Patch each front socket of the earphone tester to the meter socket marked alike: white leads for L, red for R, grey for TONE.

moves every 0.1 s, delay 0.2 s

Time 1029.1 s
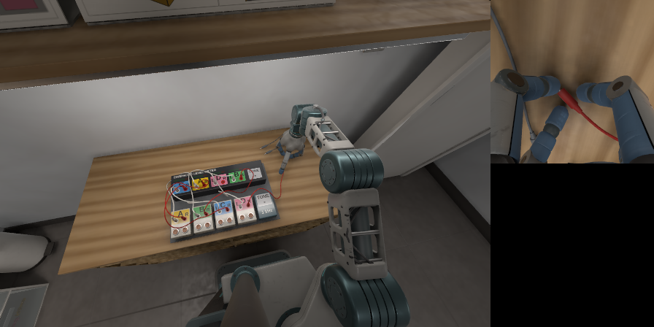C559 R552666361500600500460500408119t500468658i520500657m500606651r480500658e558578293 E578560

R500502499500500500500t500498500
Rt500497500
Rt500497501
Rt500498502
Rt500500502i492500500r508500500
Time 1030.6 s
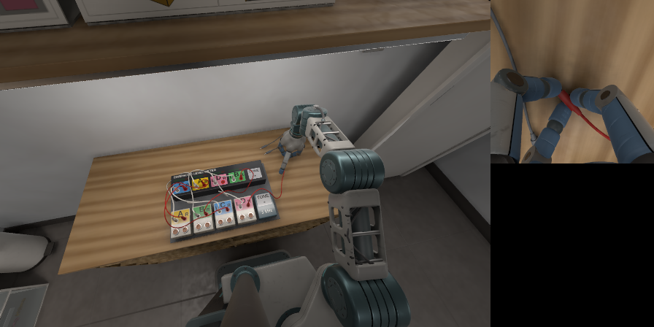C559 R553666361500600501460501408118t500469656i510500659m500606651r485500659e558578293 E578560

hold
R499499499499495500500
R499494499499490500500
R499490500500483500500t500502501i498500498
R499489500500479500500i500500498
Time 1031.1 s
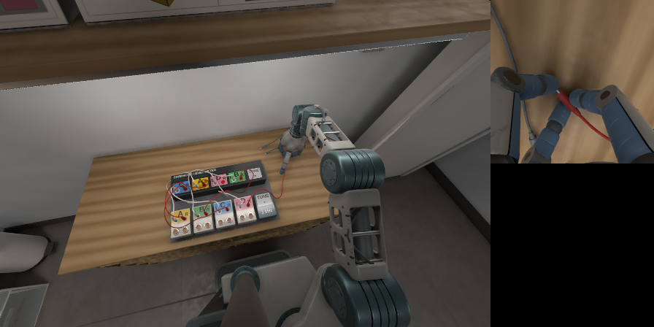C559 R553666361500600500464500407122t500465657i508500657m500606651r483500660e558578292 E578560

R500493500500483500500i503500499
R500498500500490500500i501500498
R500500500500494500500i497500497
R500500500500495500500i492500496e502505499
R500500500500495500500i488500495r506500499e504509498
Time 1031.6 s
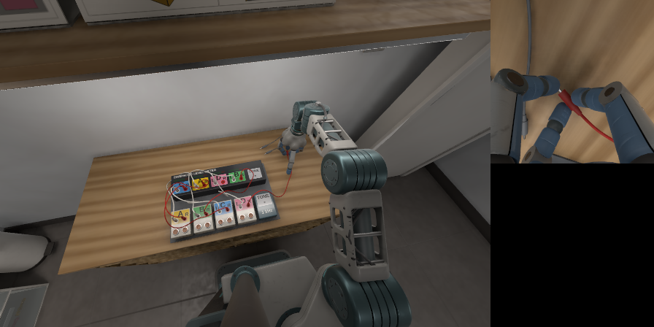C559 R552662361500600500490500401120t500467658i512500657m500606651r485500659e558577292 E578560

R501499503500495500500e506518498
R500499506500494500500e508538499
R500500502500494500500i498500500e510557495
R501502494500496500500i498500501e508552493
Re505529494
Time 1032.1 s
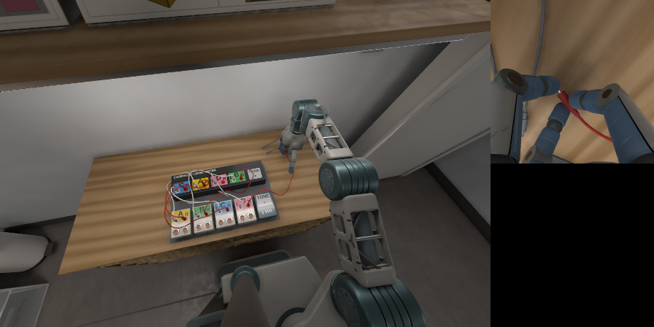C560 R552662363500600500500500400120t500467658i508500656m500606651r483500662e560587291 E578560

Ri494500499
Ri490500496
Ri488500493
R500500500i497500497m500495503r502500498
Ri500500498m500490505r508500496
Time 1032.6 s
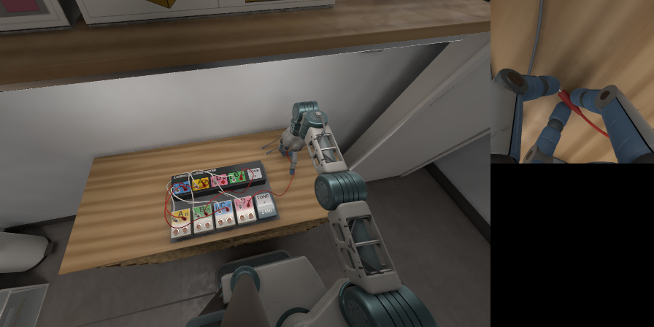C559 R552663361500600500502500400120t500467658i510500659m500606651r484500661e562600289 E578560

Ri501500498m500481508r509500495
Ri498500497m500481508
Ri493500495m500480507
Ri488500494m500480506
Ri486500493m500480504r506500496
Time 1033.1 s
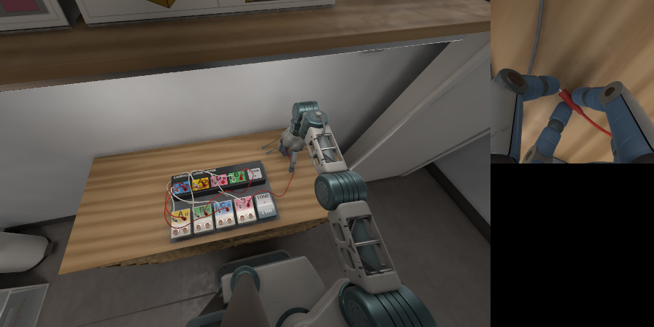C559 R552663361500600500502500400102t500467658i513500657m500588659r487500659e562600289 E578560

Ri488500495m500480503r507500496
Ri489500497m500480502
Ri491500498m500480501
hold
hold
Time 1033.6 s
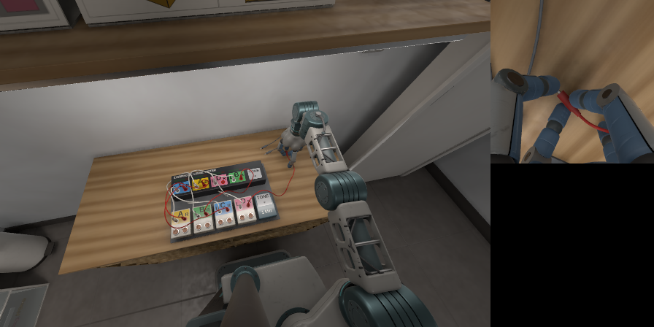C559 R552663361500600500502500400074t500467658i509500657m500560665r484500660e562600289 E578560

Ri498500498m500490499
Ri500500498m500485498
Ri502500499m500480497
Ri499500497m500481496
Ri493500495m500483496
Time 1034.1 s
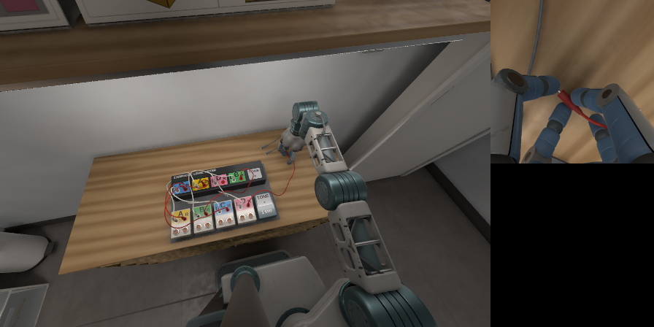C559 R552663361500600500502500400056t500467658i512500659m500542664r486500659e562600289 E578560

Ri487500492m500484496r506500496
Ri484500492m500486497
Ri486500494m500488497
hold
hold
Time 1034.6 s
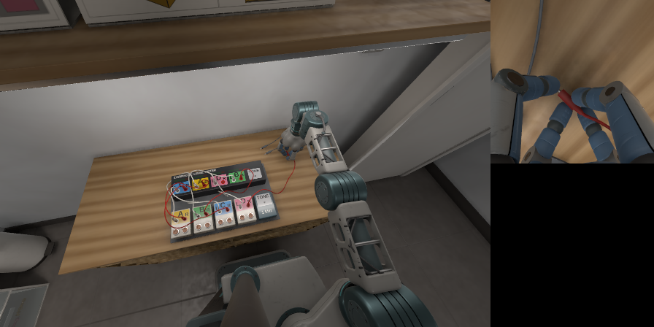C559 R552663361500600500502500400036t500467658i512500657m500522660r486500658e562600289 E578560

Ri493500498m500489496
Ri490500496m500488495
Ri486500494
Ri484500492m500493497
Ri483500490
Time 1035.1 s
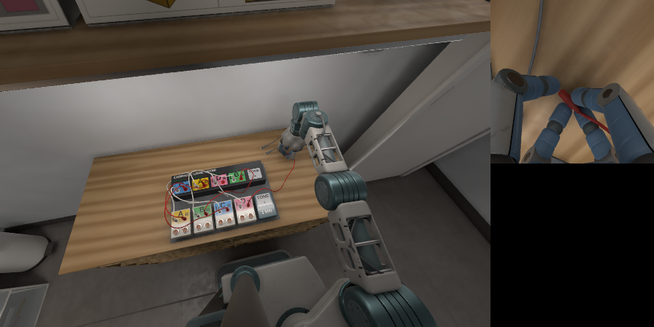C559 R552663361500600500502500400031t500467658i512500659m500517659r486500658e562600289 E578560

Rm500494498r508499496
hold
hold
hold
Rt500513502i494500496
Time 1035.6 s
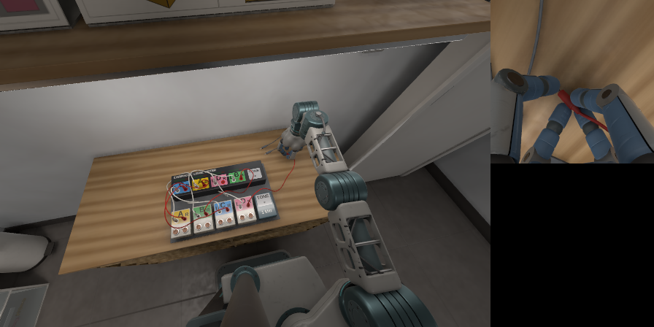C559 R552663361500600500502500400031t500467658i511500658m500516659r485500658e562600289 E578560

Ri493500495
Rt500515499i491500494
Rt500510498i487500493
Ri484500491
Rt500506498i483500490
hold
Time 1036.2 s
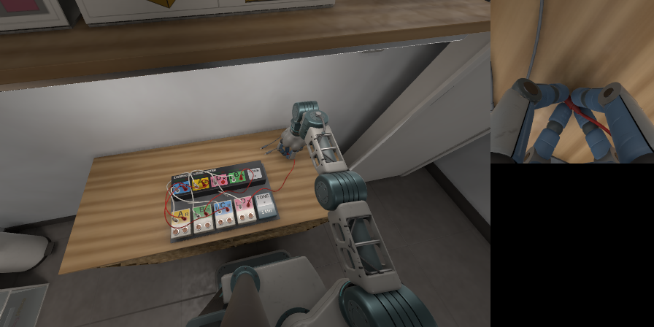C559 R552663361500600500502500400015t500483658i512500658m500516659r486500658e562600289 E578560

hold
hold
R500499500t500507497i492500496m500489495
Rt500515492i480500488m500476486r521500488
Rt500523486i469500478m500465476r532500478
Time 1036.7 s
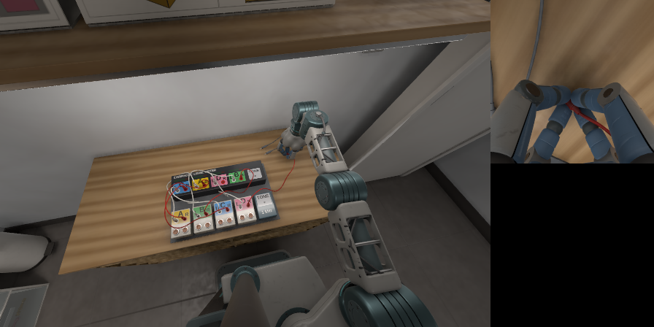C559 R552663361500600500502500400013t500484658i511500657m500516659r486500658e562600289 E578560

R500499499t500523486i467500476m500465475r533500477e501505499
R500497499t500523485i465500473m500464473r535500474
R500495500t500521486i467500474m500465474r534500475
R499490500t500520487i468500476m500466476r532500477
R500486500e502498502
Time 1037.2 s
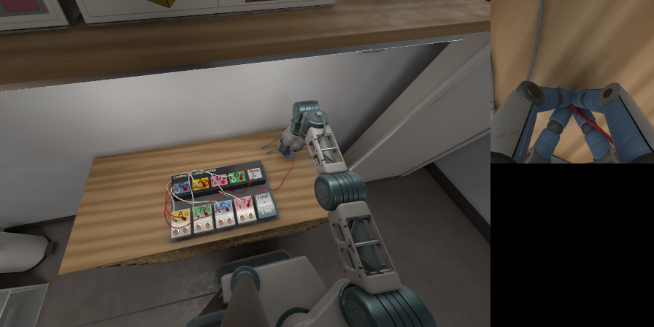C559 R552662361500600500502500400006t500488656i510500657m500514658r487500657e562601289 E578560

R501483500
R501483500
R499483500
R499486500
R500491500
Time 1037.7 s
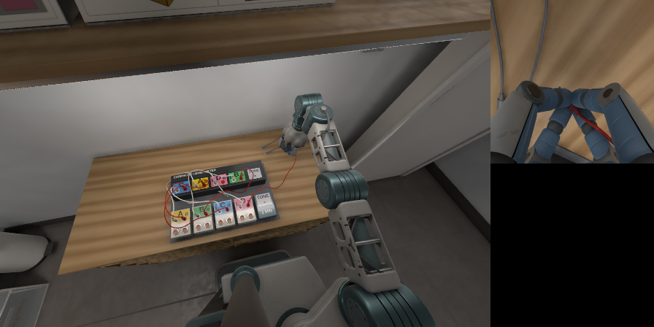C559 R552654361500600500502500400006t500488656i510500657m500514658r487500657e563599290 E578560

Re506487501
Re507489501
Re507490501
Re507490501
Re501483497
Re501483497
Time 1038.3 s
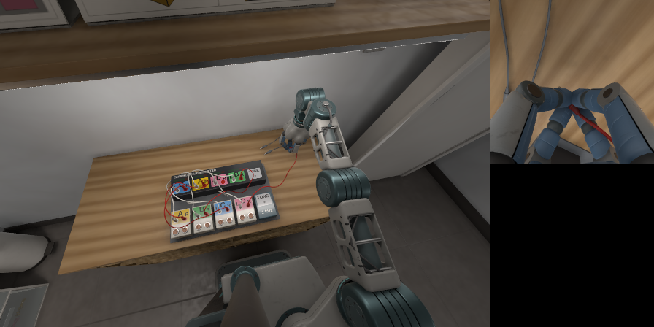C559 R552650361500600500502500400006t500488656i510500657m500514658r487500657e562596290 E578560

R498497496500501500500
R494493488500504502500e507468487
R489488477500510504500
R484483466500516506500t500521486i466500474m500464474r534500475
R480480461500520507500t500524483i463500469m500461469r538500470
